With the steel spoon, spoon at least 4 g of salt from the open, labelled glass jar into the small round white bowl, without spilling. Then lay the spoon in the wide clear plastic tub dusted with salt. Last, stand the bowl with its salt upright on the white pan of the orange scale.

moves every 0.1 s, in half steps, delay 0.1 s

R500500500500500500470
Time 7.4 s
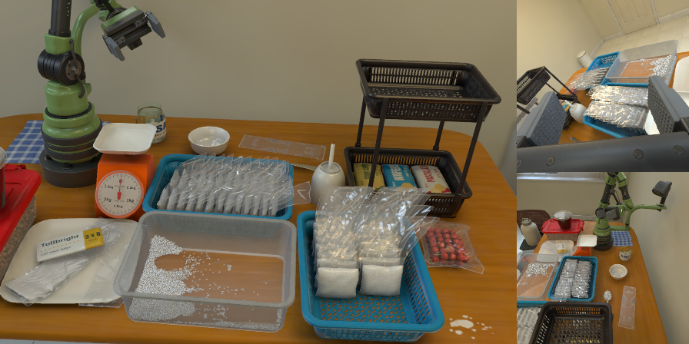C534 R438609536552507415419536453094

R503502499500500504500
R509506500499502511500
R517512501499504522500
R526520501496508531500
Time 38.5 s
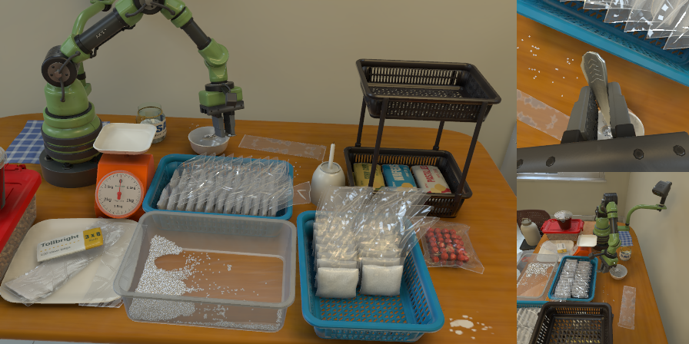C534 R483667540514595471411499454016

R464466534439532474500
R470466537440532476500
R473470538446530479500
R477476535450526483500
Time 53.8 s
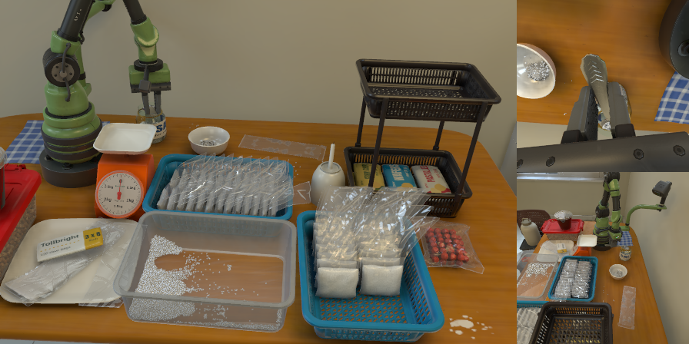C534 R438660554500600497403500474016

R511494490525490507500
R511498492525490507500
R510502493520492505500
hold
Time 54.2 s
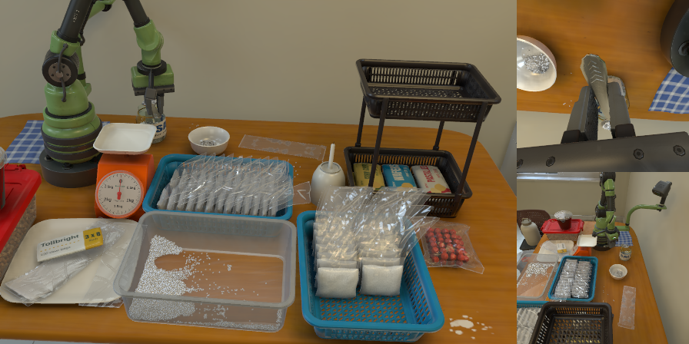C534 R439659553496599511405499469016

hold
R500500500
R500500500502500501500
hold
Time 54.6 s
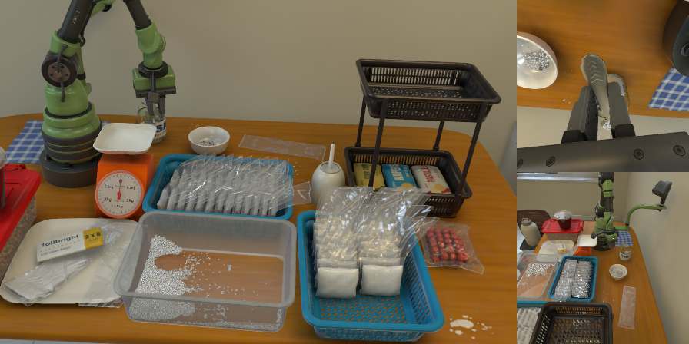C534 R440659552496599514405500468016

hold
hold
hold
hold
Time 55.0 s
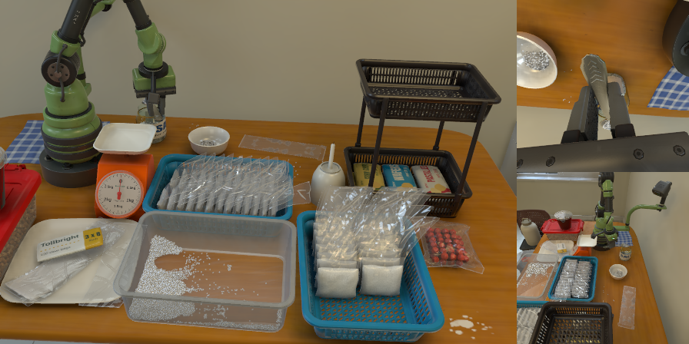C534 R440659552495599514405500468016

hold
R510492498500498500500
R523486493500496500500
R551488484502490501500
R579496477502486501500
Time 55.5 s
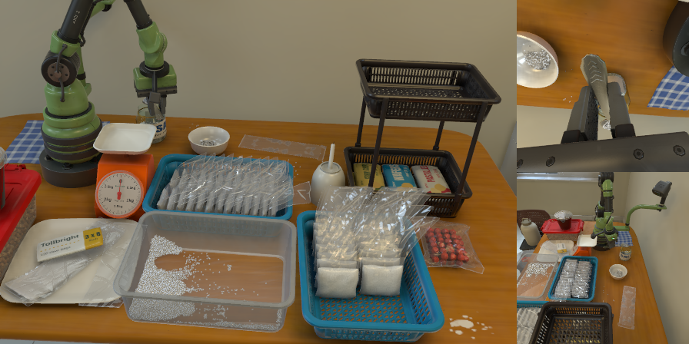C534 R441658552495599514405500467016

R602506471502480501500
R615512468502478501500
R620518466503476499500
R623524465503476499500
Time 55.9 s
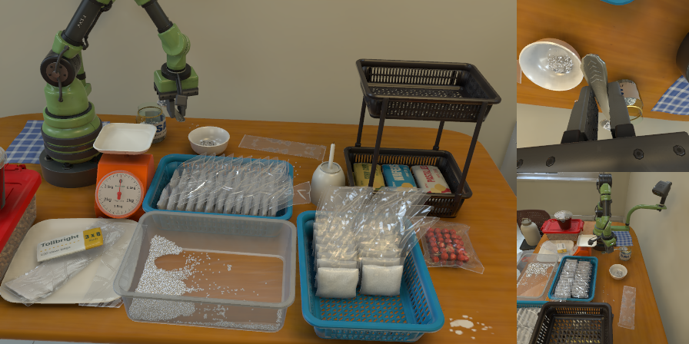C534 R456658548492599515409499459016

R623530465503476499500
R622536466502478501500
R616540468502478501500
R608544471503480499500
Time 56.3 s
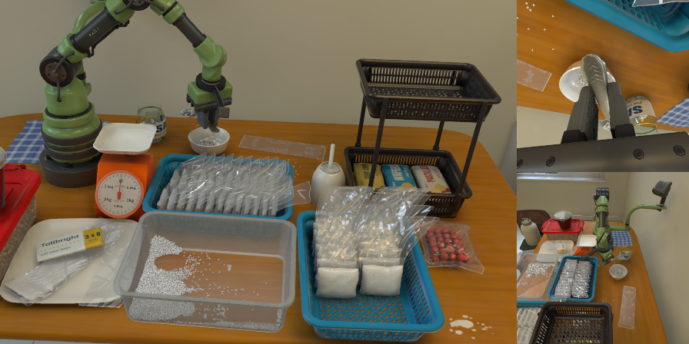C534 R475663542490598515415499447016

R577540477496488494500
R540532486485500489500
R502516496470512479500
R478500505457522473500
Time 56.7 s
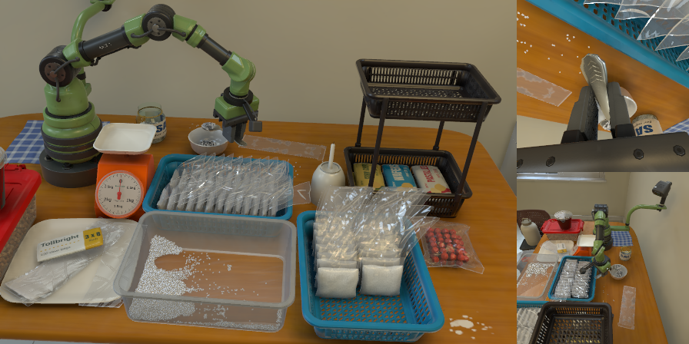C534 R489669538490599513420500441016

R466484511451526468500
R462474515448526469500
R462468524447526471500
R462466529445528472500
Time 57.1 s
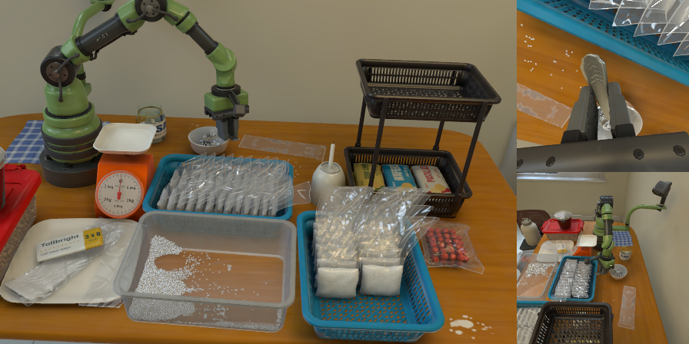C534 R485668539506599487413499451016

R462466533442530473500
R465466537439532474500
R469468538442532477500
R473474538447530482500
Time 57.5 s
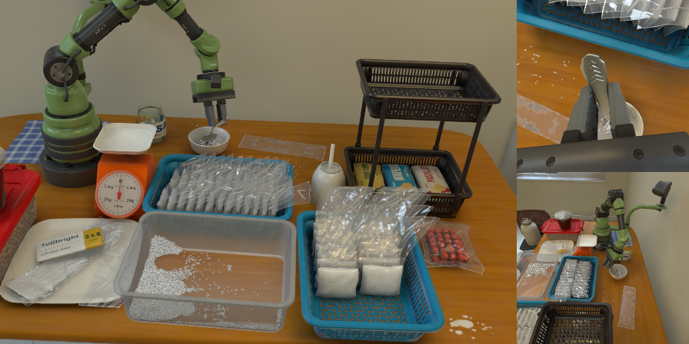C534 R478663544515588455406499466016

R479480535456526486500
R483486532462520491500
R488490525472516494500
R492494518478512496500
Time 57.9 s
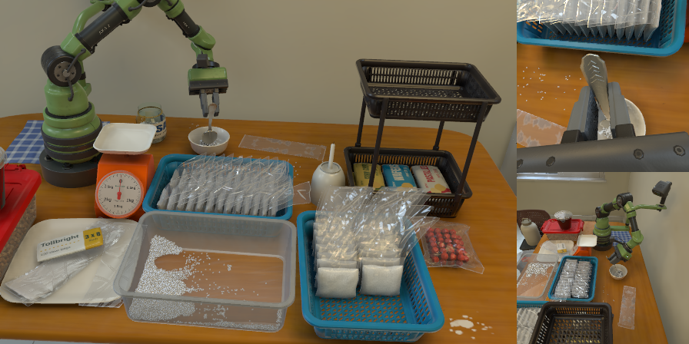C534 R475659550514571431402500481016

R495498511
hold
hold
hold
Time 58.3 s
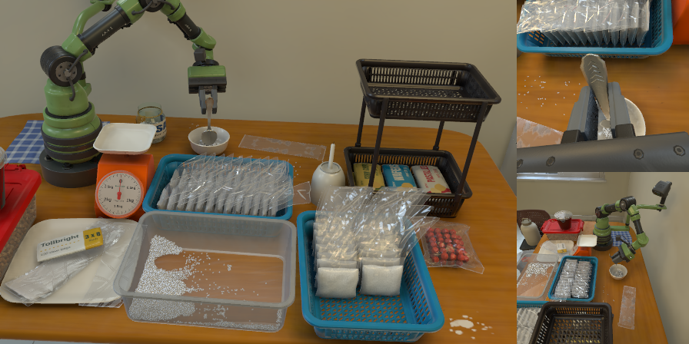C534 R474658553511564424401500486016

hold
R500480500
R496458500
R473434505506502501500
R443420513513502501500
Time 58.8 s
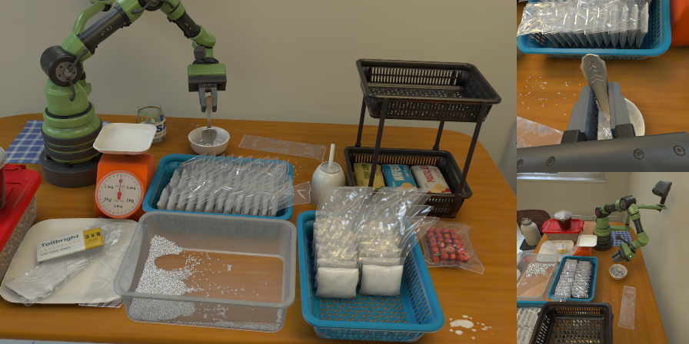C534 R473655553511564424401500486016

R407418520522504504500
R379424527529504505500
R360438529533506505500
R353454531535506505500
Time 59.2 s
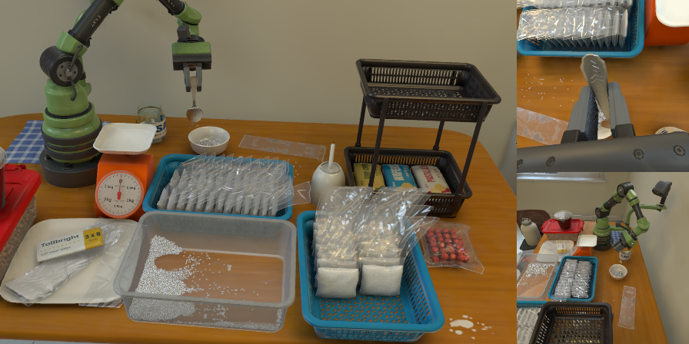C534 R459642556509573432401501487016

R360476529533506505500
R375500527529506505500
R410534526515506505500
R446560526499508502500
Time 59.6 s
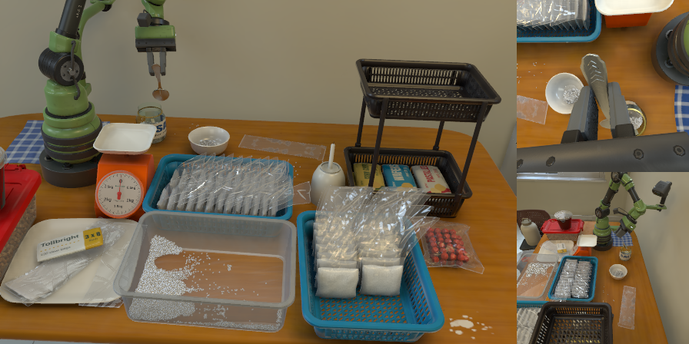C534 R439638560507583445401501489016

R474568528482510500500
R486564531468512498500
R489550532459514498500
R492542532454516498500
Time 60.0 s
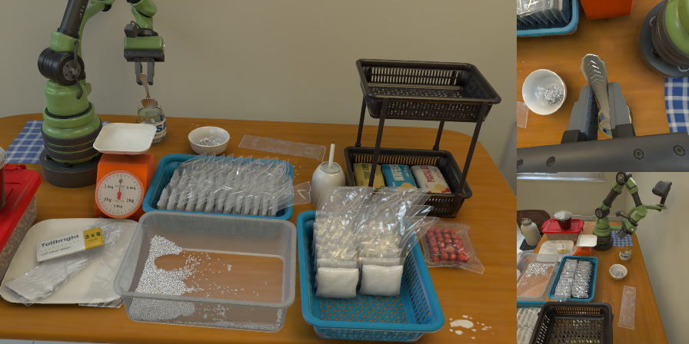C534 R432647565503580440400500494016

R493548523461514499500
R496558514473508501500
R500558504497500501500
R503550499518494500500
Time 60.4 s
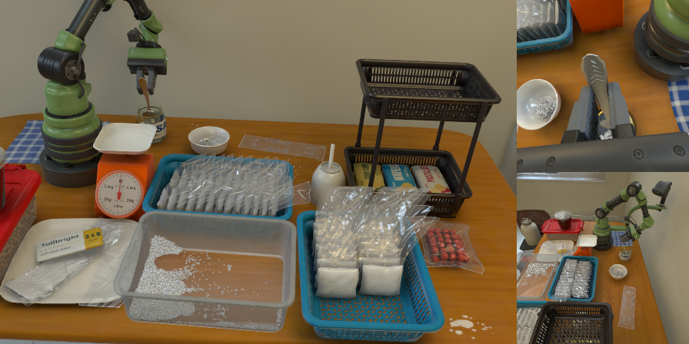C534 R431655569498564423400500502016

R504538497533490500500
R504528497538488500500
R503520499535490501500
R503514499526492501500
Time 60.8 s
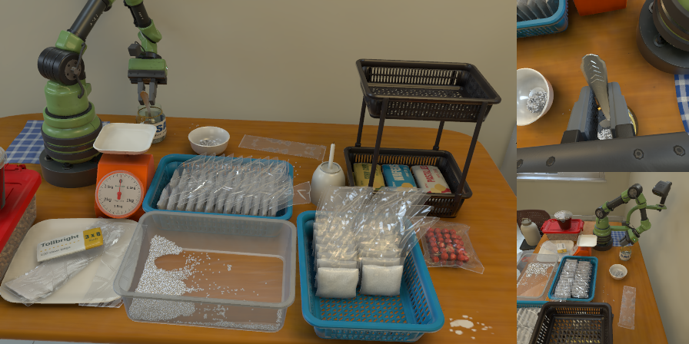C534 R431662569502573432400500498016

R502510501522494501500
R502508501519494502500
R502506501515494501500
R501502498513496501500
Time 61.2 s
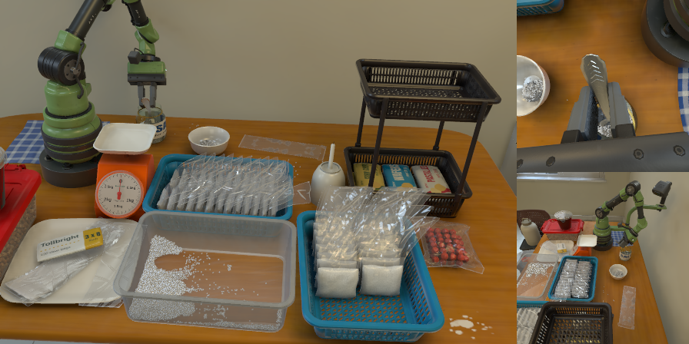C534 R432664569504582442400500493016

R503498493513496501500
R504496486517494501500
R506494478528492502500
R509492471538488504500
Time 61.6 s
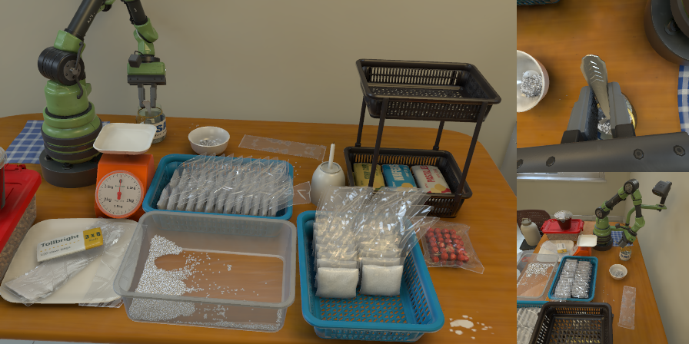C534 R432665568505586449400500491016

R512492466546486506500
R513494467546484506500
R512498470540486505500
R510500478533488505500
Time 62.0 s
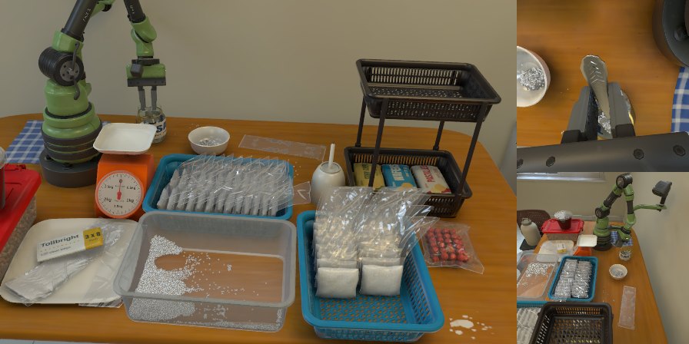C534 R434663563505595471401500484016

R508500482526492506500
R509498485522492506500
R509492485516494503500
R508488482510496502500
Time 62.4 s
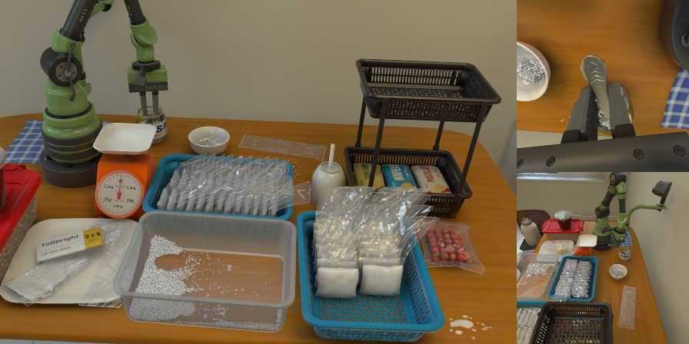C534 R436663559503599488402500478016

R508484479508496502500
R508482477510496502500
R508484479514496504500
R510486483515494505500
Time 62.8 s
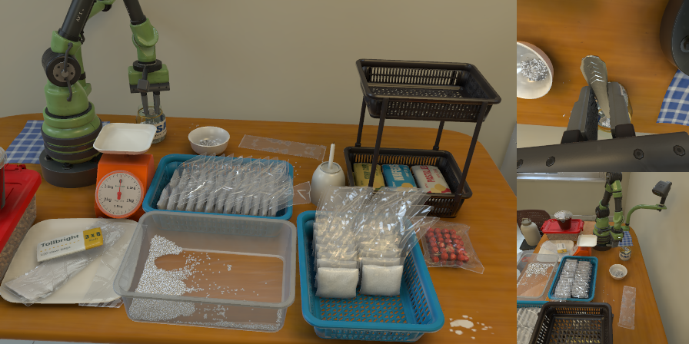C534 R437661556501600494403500476016

R511488485520494505500
R512490488522492506500
R512494488525490507500
R511498490527490508500
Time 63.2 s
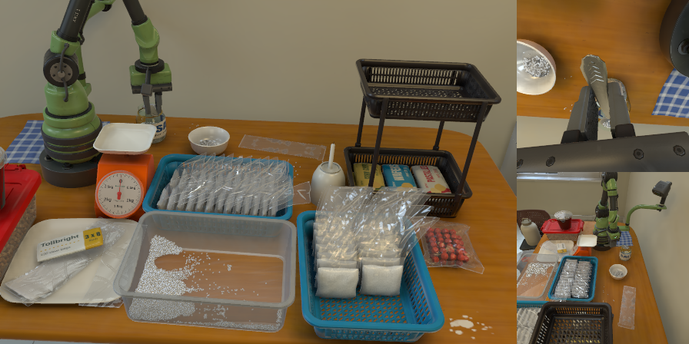C534 R439659553498600506404500472016

R510502493522492506500
hold
hold
R500500500
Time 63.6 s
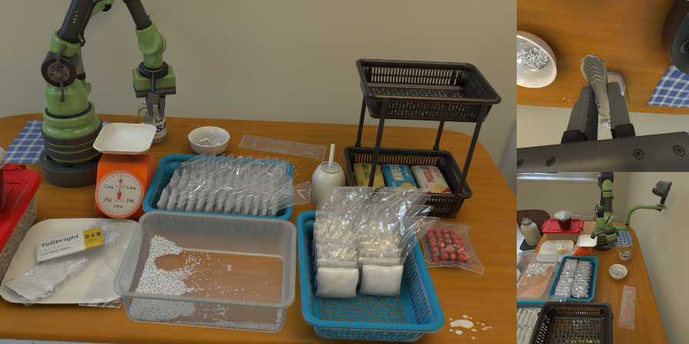C534 R440659552494598517405500469016

hold
hold
hold
hold
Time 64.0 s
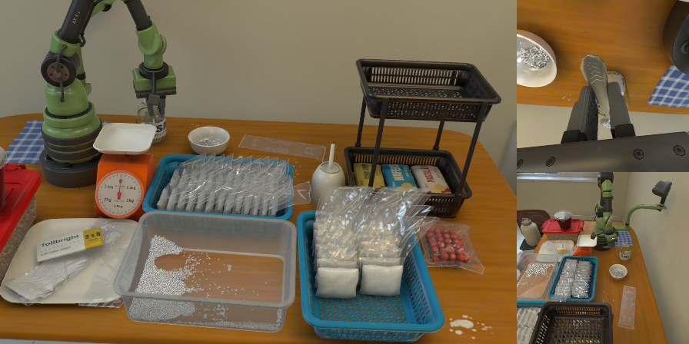C534 R440659552494598517405500468016

R510492498500498500500
R523486493500496500500
R551488484502490501500
R577496477502486501500
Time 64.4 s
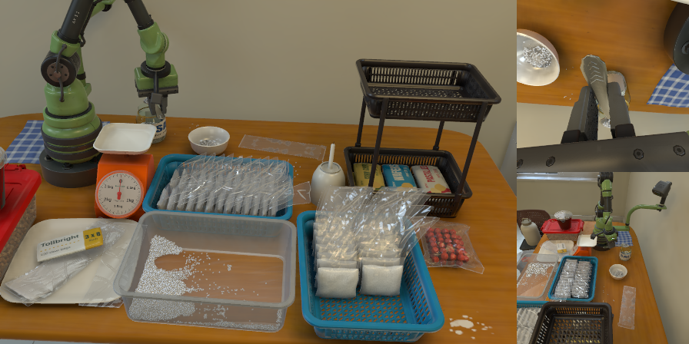C534 R442658552494598517406500467016

R600506470504480502500
R615512468502478501500
R622518466503476499500
R623524465503476499500
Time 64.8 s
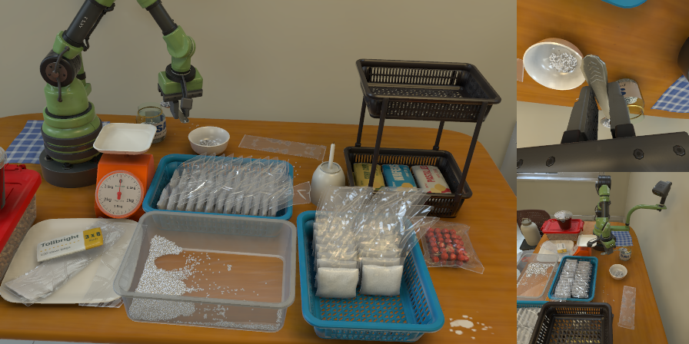C534 R458659547491598518410499457016

R623532465503478499500
R620536466503478499500
R616540468502478501500
R608542471502478501500
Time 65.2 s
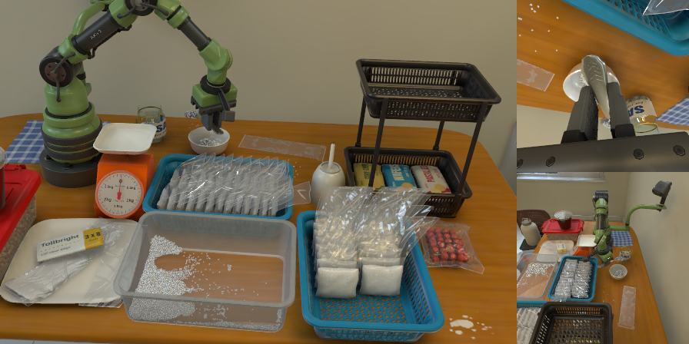C534 R478663542488598518416500446016

R579540477495488496500
R540532486485500489500
R502518496470512479500
R479500503458520472500
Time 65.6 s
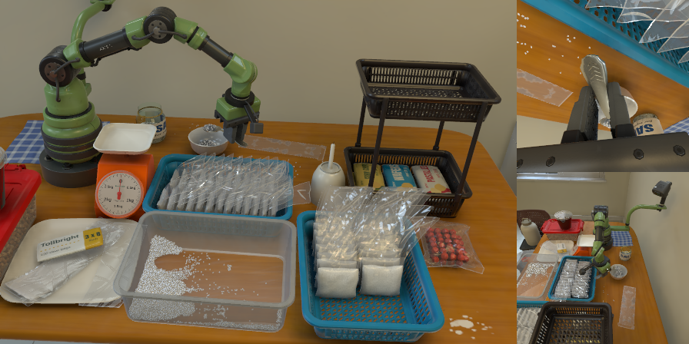C534 R489669538490599513419499441016

R466484511451526468500
R461474517448526469500
R460470523446528470500
R462466529445528472500
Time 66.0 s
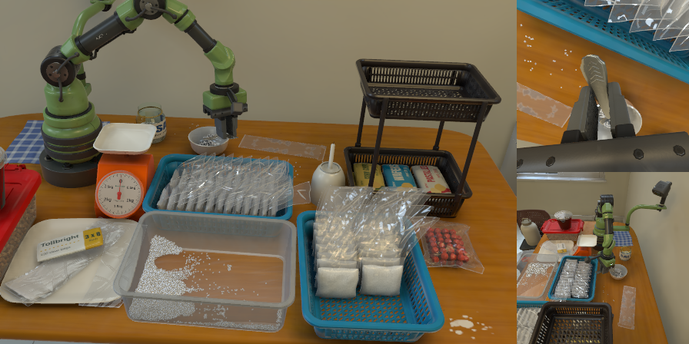C534 R484667540506599486412499453016

R464466534442530473500
R465466537441532475500
R469470538442532477500
R473474538447530482500
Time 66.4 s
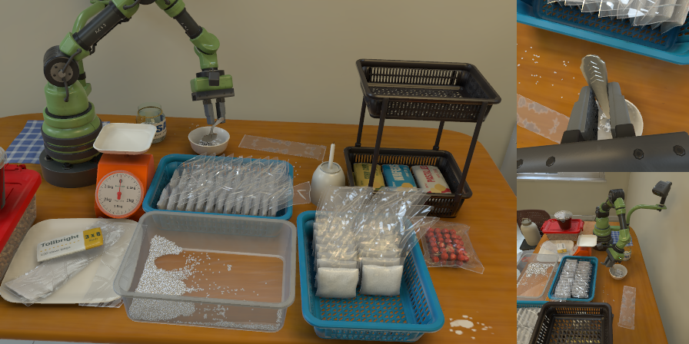C534 R477661546515585450405499470016

R479480535454526485500
R483486532462520491500
R488490525472516494500
R493494519479512497500
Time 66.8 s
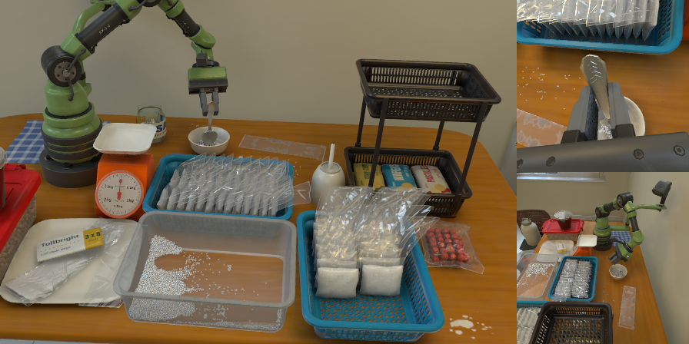C534 R474659551513571431402500482016

R497496512487508499500
hold
hold
hold
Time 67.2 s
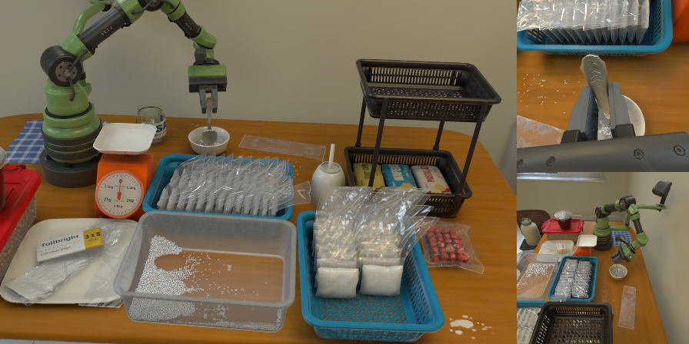C534 R474658553510566426401500486016

hold
hold
hold
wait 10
R500480500
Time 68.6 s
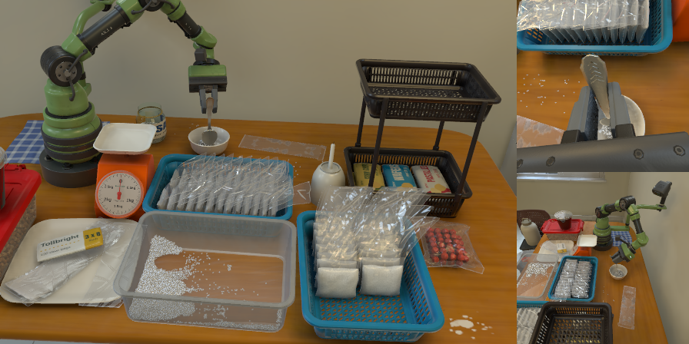C534 R474658553510566426401500486016

R498458495500502500500
R496442471509512500500
R493436444517526501500
R488444408529542500500
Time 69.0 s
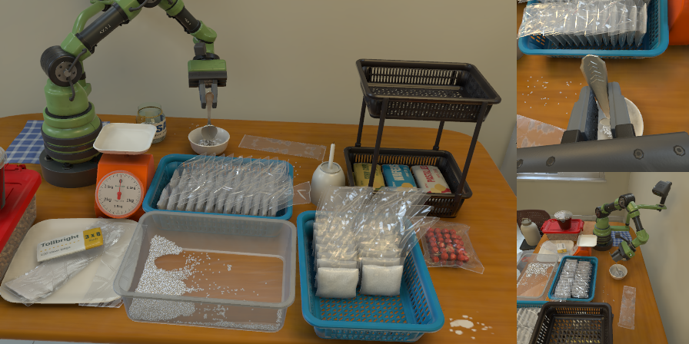C534 R474653552509567426401500488016

R483454381538556500500
R477464361545566494500
R473472350547572489500
R471482345548574483500
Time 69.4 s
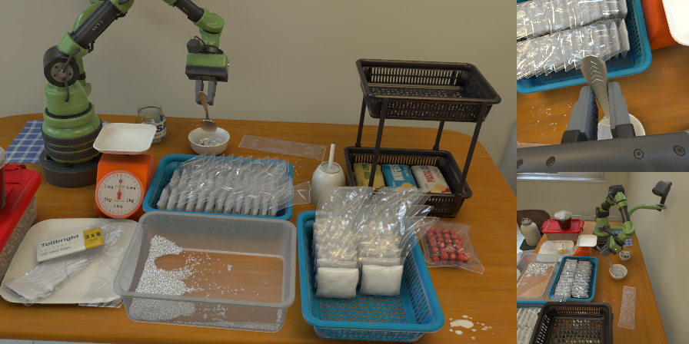C534 R471645535491580440401500515016

R470490342547576480500
R470500342545576475500
R472510343541576469500
R475522342537576464500
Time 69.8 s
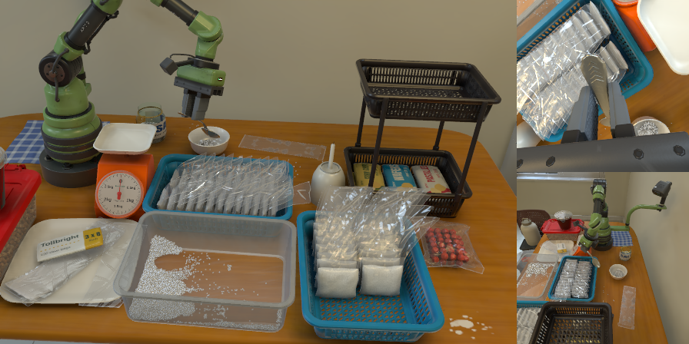C534 R467643510481594471416499554016

R479532342534576461500
R484544340528576458500
R490556338526576455500
R499568338519574454500
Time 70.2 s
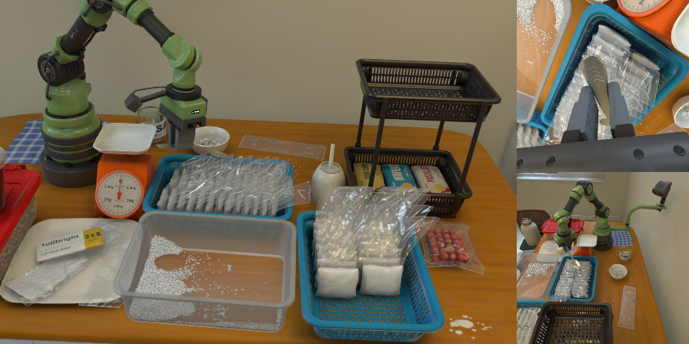C534 R463647485494600497445499584016

R505578339513570453500
R510590346509564458500
R513602358504556462500
R513620393502540472500
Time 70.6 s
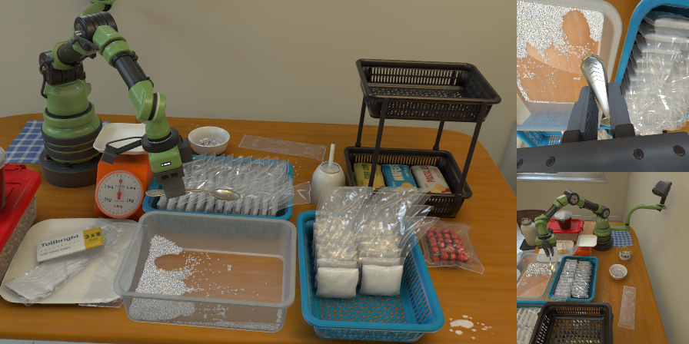C534 R464659460520598505482499598016

R509632434500526482500
R504624469
R501604487
R502578496
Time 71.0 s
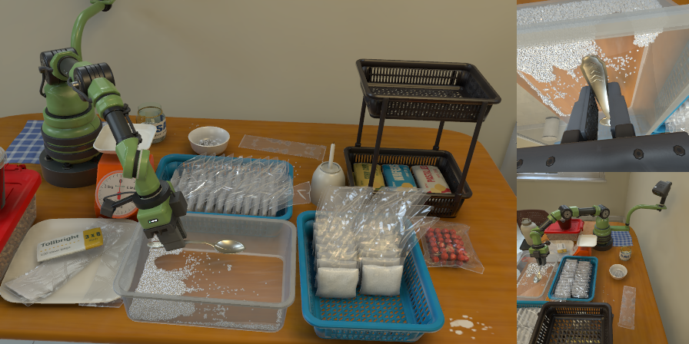C534 R465678446532595501500499600016

R502556501
R502534501
hold
R500506500
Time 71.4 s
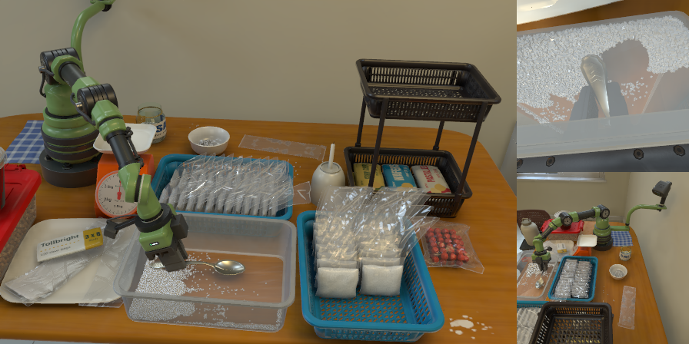C534 R465688445533594500501499600016

hold
hold
hold
R500500500500500500518
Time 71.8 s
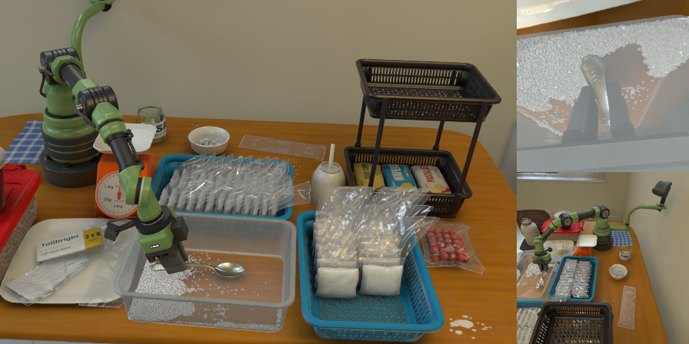C534 R465689445533594500501499600016

hold
hold
hold
hold
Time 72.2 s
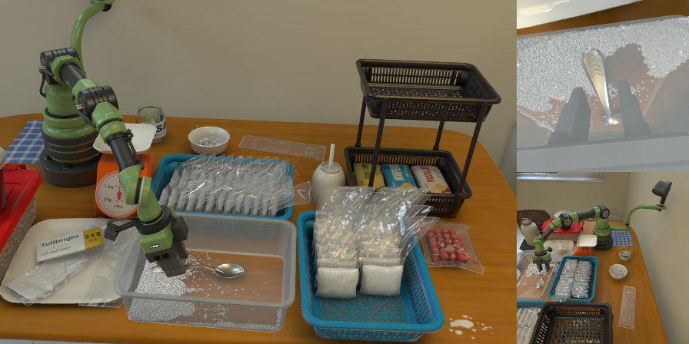C534 R465689445533594500501500600034

hold
R500480500
R500456500
R500420500
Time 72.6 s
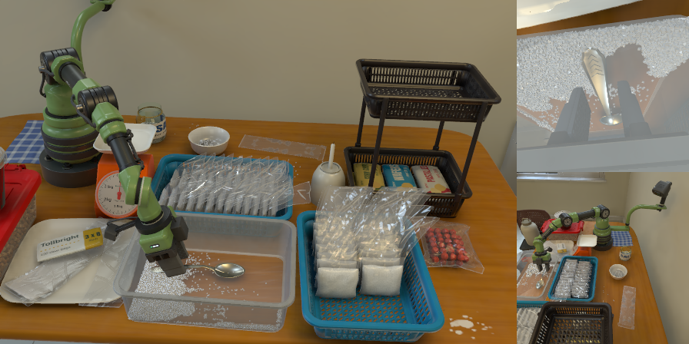C534 R465689445533594500501499600034

R501392507
R508376535506500501500
R514376569513498501500
R520398613518498504500
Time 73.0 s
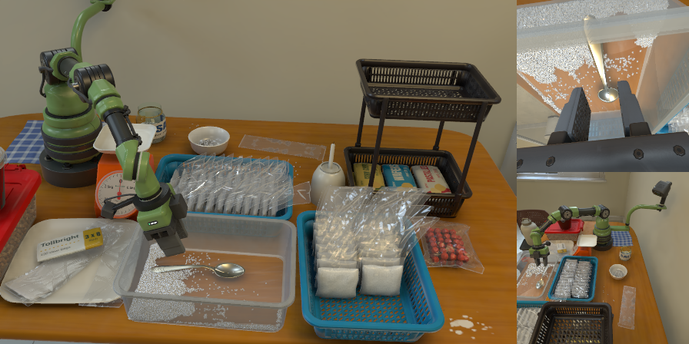C534 R466671448533594501501498600034

R522426645522498506500
R520450669524498509500
R519464677524498511500
R514472681523498513500
